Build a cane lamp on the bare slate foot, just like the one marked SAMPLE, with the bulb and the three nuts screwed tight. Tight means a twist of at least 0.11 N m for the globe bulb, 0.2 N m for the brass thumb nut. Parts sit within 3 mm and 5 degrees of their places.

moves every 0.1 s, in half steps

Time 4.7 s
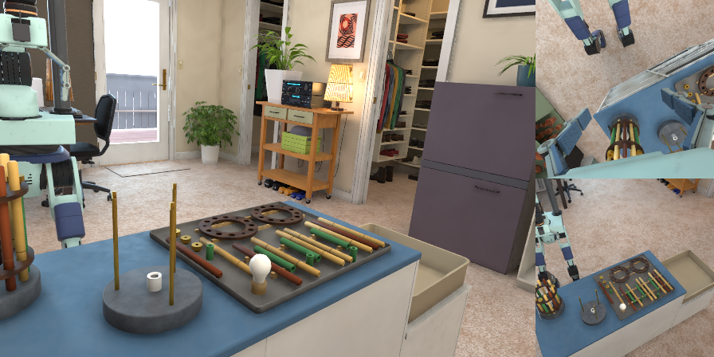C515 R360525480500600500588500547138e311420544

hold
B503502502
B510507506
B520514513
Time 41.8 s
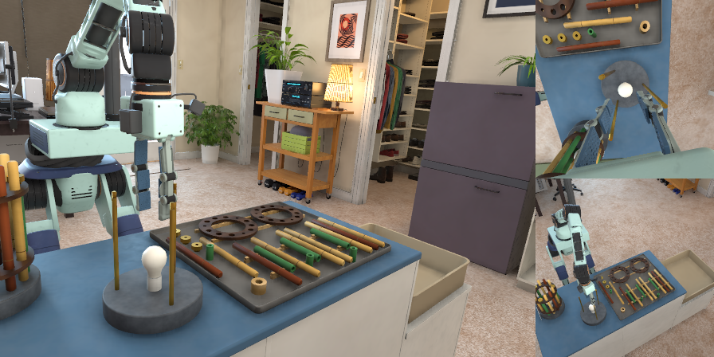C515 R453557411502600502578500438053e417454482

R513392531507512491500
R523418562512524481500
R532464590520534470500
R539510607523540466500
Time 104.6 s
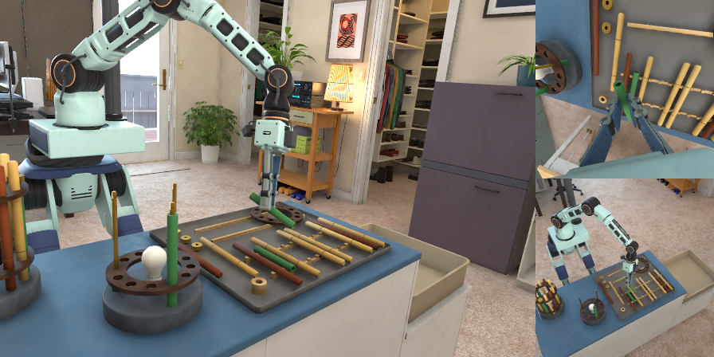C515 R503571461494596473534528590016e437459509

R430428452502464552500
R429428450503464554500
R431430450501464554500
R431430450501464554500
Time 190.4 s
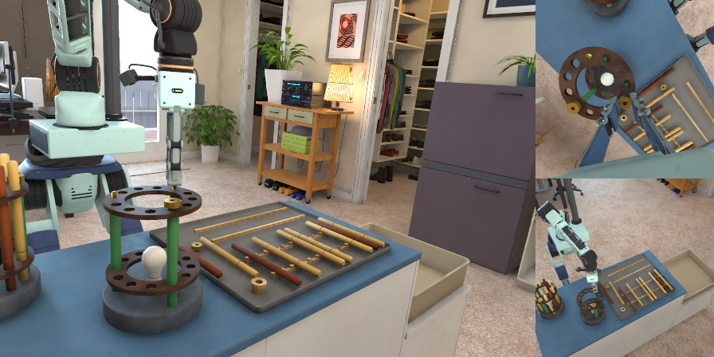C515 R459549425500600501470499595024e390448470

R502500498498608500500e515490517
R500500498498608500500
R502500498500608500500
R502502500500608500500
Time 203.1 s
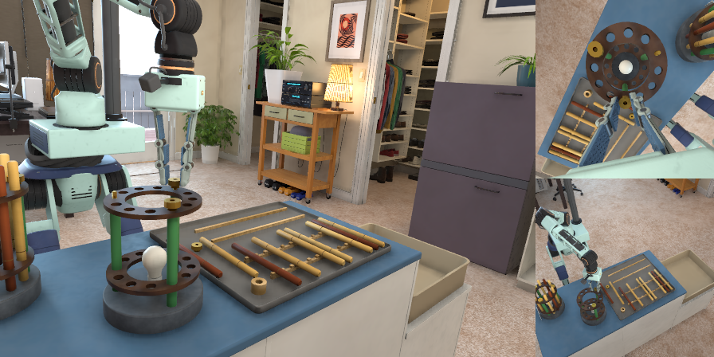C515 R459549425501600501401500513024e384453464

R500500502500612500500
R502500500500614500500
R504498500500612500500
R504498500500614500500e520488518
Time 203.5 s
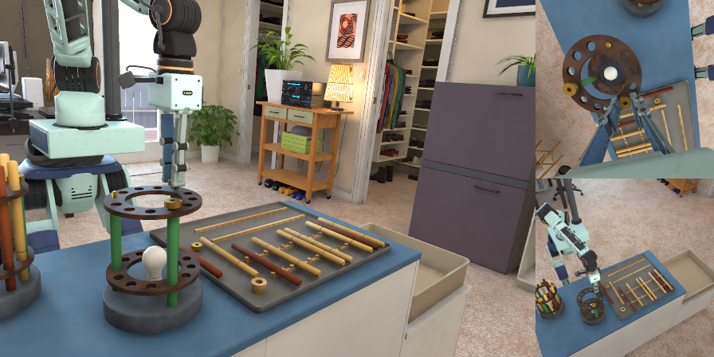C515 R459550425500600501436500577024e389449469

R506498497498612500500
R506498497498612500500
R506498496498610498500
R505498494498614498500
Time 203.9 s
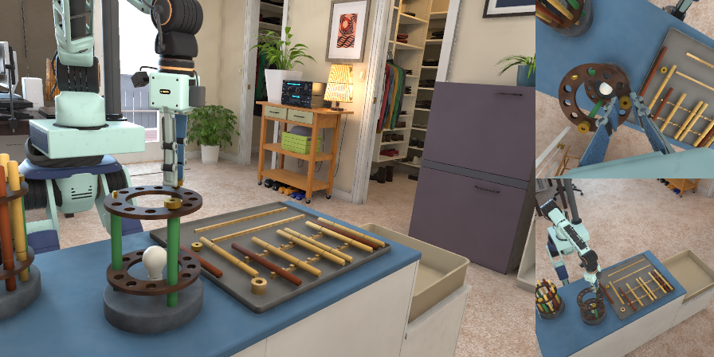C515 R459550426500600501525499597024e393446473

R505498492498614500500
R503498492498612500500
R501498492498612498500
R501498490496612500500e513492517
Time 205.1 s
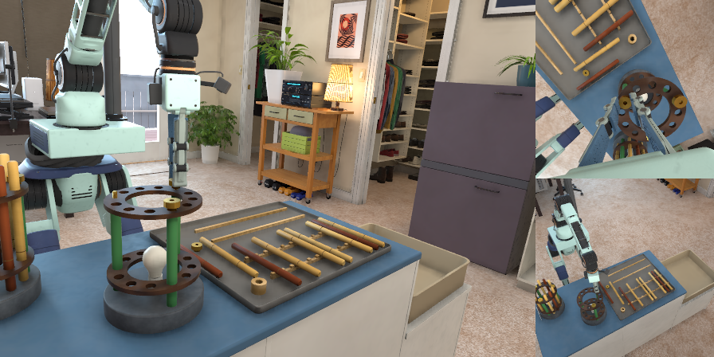C515 R460550426501600501532501405024e407443486

R494498495498612502500
R492498495500614502500e517502517
R492496497500612502500e515504515
R492496497500582502500
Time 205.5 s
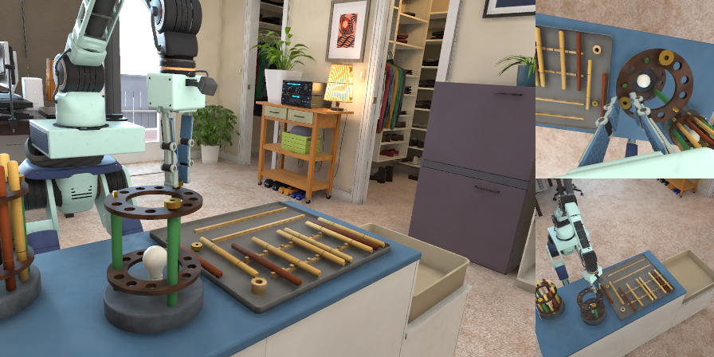C515 R460550425501600500449501414024e411444490

R494496497500536502500
R494496499500510502500
hold
R498500500500500500500
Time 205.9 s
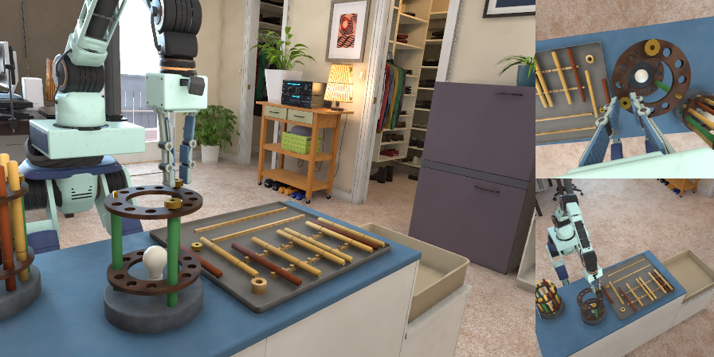C515 R460550425501600500435501424024e412444491

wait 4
R500500500500500500500
hold
hold
hold
R500500500500500500510
R498498498500498502509
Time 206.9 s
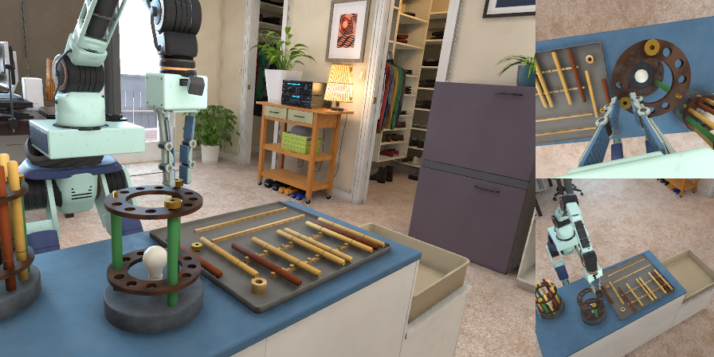C515 R460550425501600500435501424024e412444491

R496496498
hold
R498500500500486500500
R500500500500444500500
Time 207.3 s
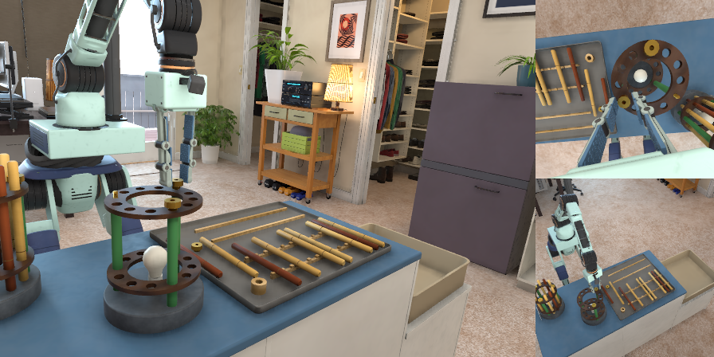C515 R460550425501600500439500421033e412444490

R500500500500406500500
R500500498500392500500
R500500500500390500500
R498500500500388500500
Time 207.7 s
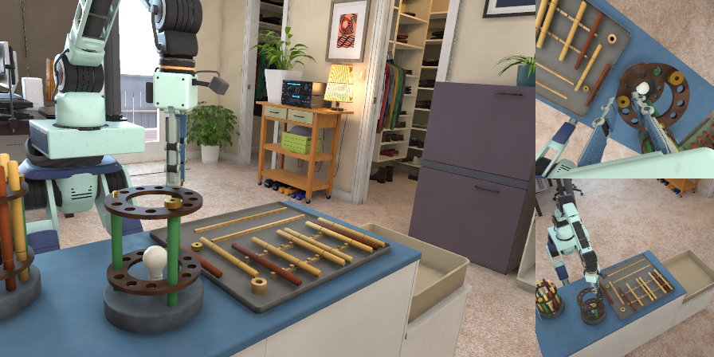C515 R460550425500600501511501401033e408444487

R498500500500388500500
R500500500500388500500
R500500500500388500500e476502478
R500500500500390500500
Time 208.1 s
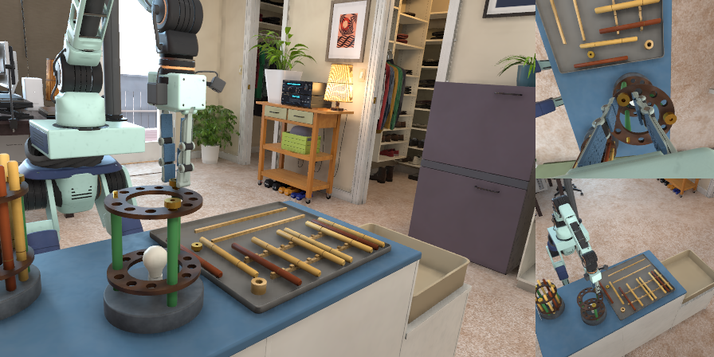C515 R460550425500600501582500443033e403444483

R500500500500390500500
R500500500500390500500
R500500500500388500500
R500502500500388500500
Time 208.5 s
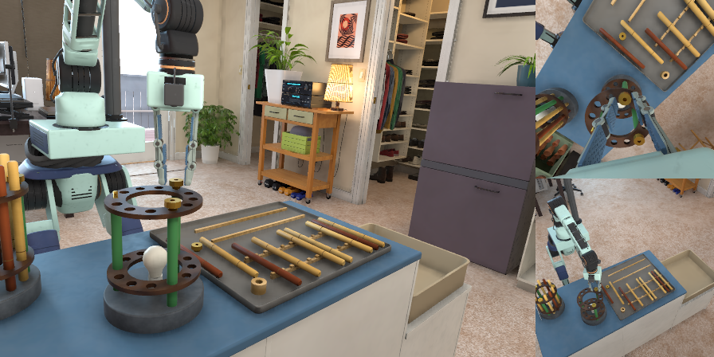C515 R459549425500600500597500524033e399445479

R500502500500390500500e478508476
R500502500500388500500
R498500498500390500500
R500500500500390500500
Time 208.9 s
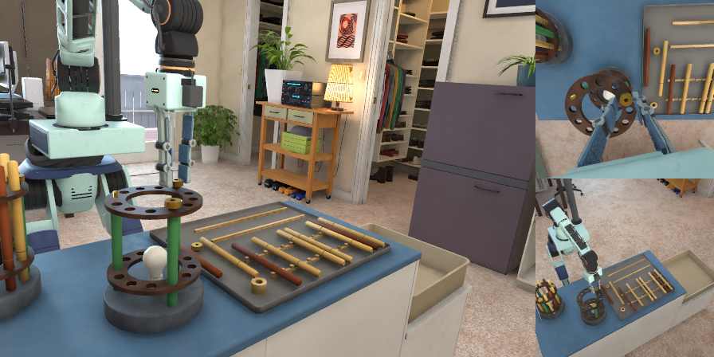C515 R460550425501600500547499588033e394446474

R500500500500390502500
R498500500500390502500
R498500498500388500500e476514476
R498502500500388500500
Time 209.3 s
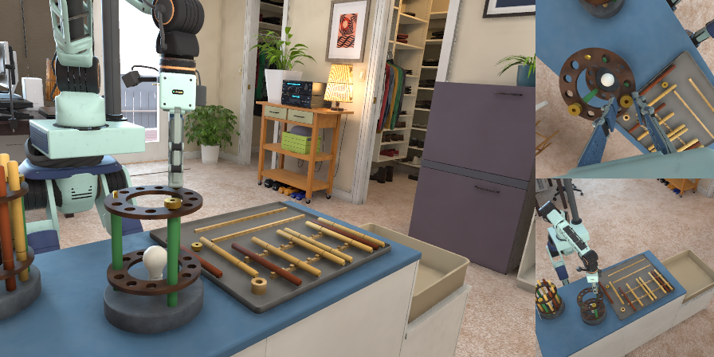C515 R459549425500600500465500594033e390449470

R500502500500390500500
R502500502500388500500
R500500500500390500500
R500502500500388500500e480522474
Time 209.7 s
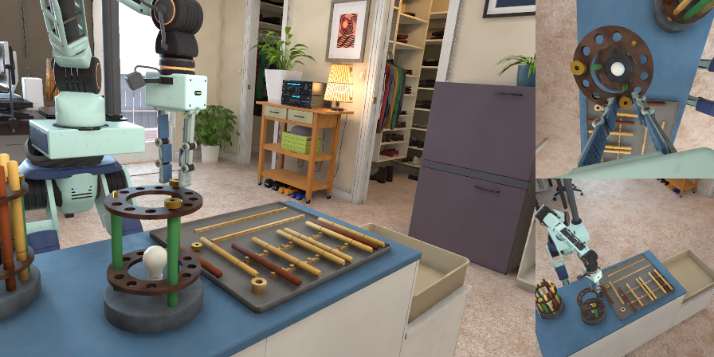C515 R459549425500600500407500536033e386452466

R500502500500402500467
R500500500500444500500
hold
hold
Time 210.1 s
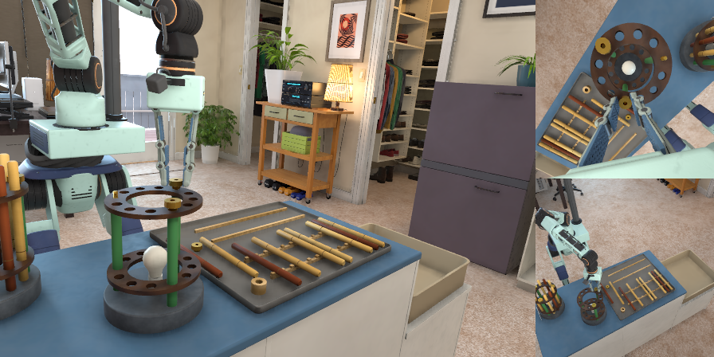C515 R460550425501600500400501491026e383454463

R498500500502514502500
R498500500502556502500
R498500500500596500500
R498500500498610500500
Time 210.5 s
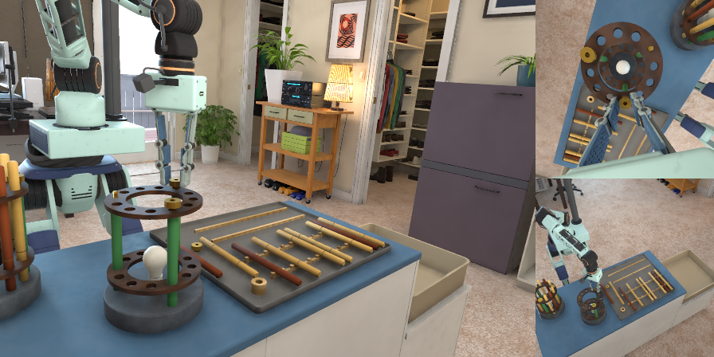C515 R459550425501600501404501529026e385453465

R500498500500612502500
R502498500500612500500e520488518
R504498500498612500500
R504498498498610500500
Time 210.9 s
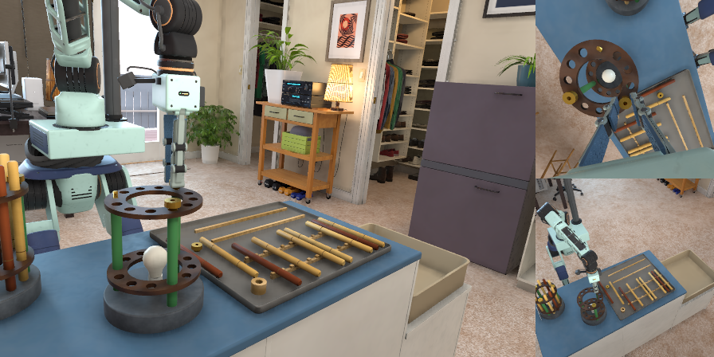C515 R459550426500600501459499591026e389449469

R506498496498612500500
R506498496498612498500
R503498494498612498500
R501498492498610500500
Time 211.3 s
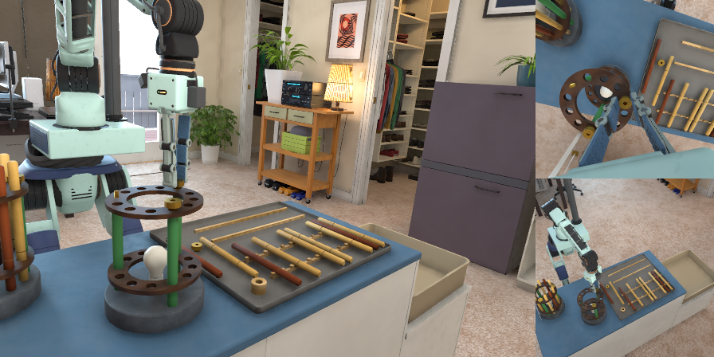C515 R459550426500600501541499591026e394446474

R501498490498610500500
R501498490498612500500e515492517
R499498490496614500500e515492517
R499498490496612500500
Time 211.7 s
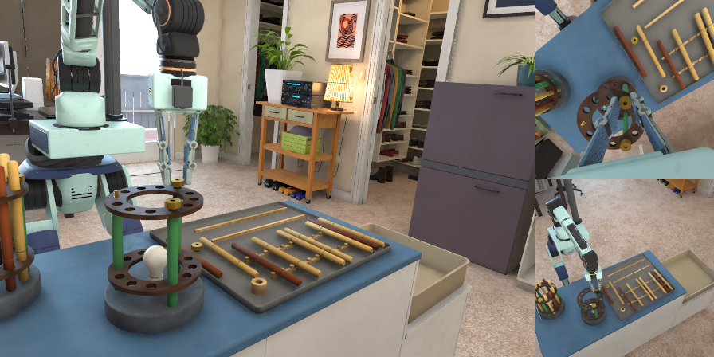C515 R460550427500600502595499530026e398445478

R497498488496612500500
R495498488498612500500
R495498488498614502500
R495498490498612502500
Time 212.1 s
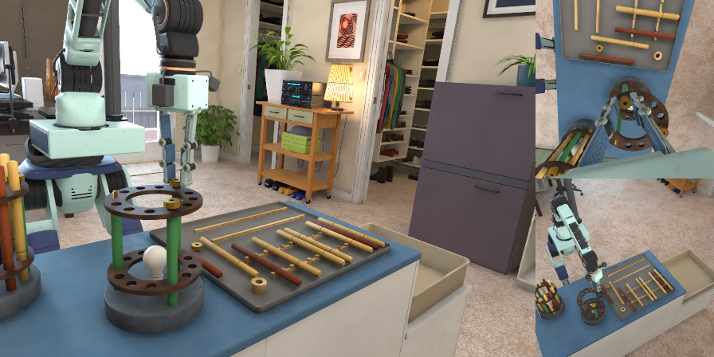C515 R460550426501600502586500449026e403444482

R493500491498612502500
R493498491498610502500
R493498491498612504500
R493498493498610504500
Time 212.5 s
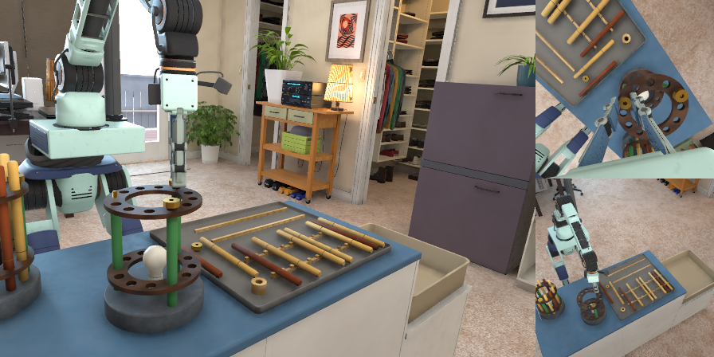C515 R460550426501600502519501402026e408444487

R492498495498612502500e515500517
R492498497498612502500
R492496497500598502500
R494496497500554502500
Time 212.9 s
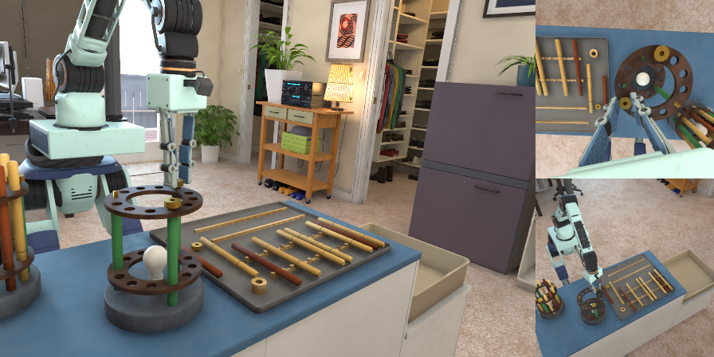C515 R460550425501600501442501419026e412444490

R494496497500518502500
hold
hold
R498500500500500500500
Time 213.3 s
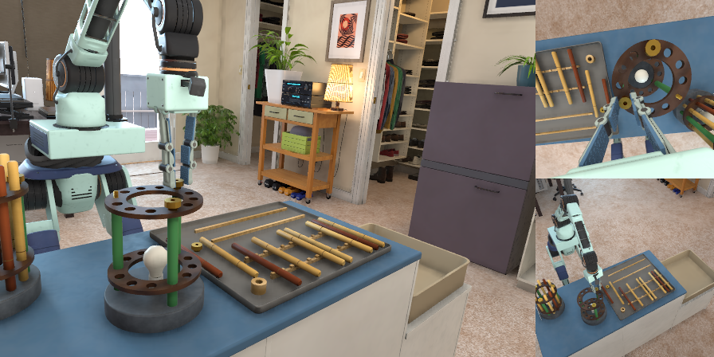C515 R460550425501600501435501424026e412445491

hold
hold
hold
R500500500500500500500
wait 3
R500500500500500500510
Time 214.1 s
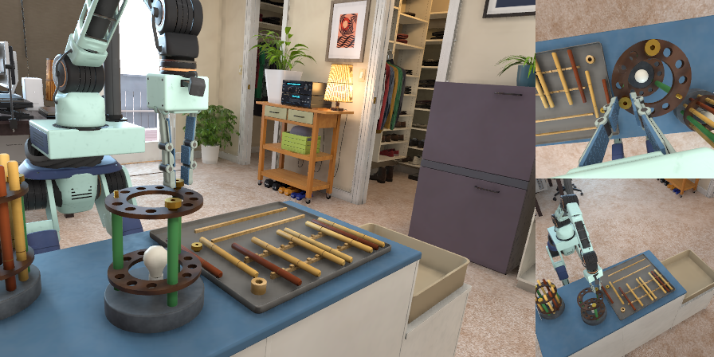C515 R460550425501600500435501424026e412445491

R498498498500498500507
R494496499500496502500
hold
R498498500500496500500
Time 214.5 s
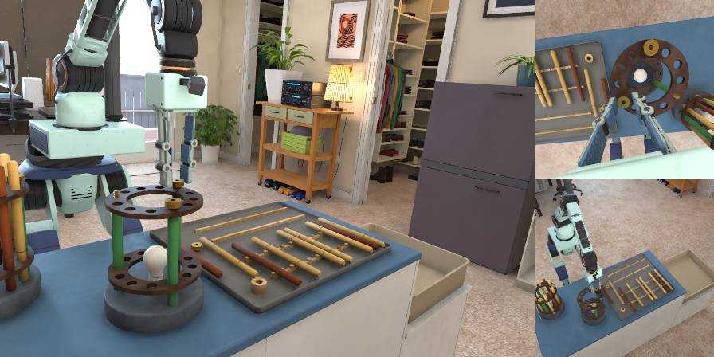C515 R460550425500600500436501423033e412445491

R500500500500462500500
R500500500500418500500
R500500500500394500500
R500500500500388500500
